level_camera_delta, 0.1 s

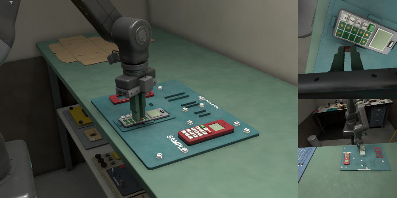R -57 459 940, 0 100 0, 64 0 77, 12. Base. Camera 507, -3 40 91, 100 6 0

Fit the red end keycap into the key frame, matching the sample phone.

R507499512501451499497 B500500500
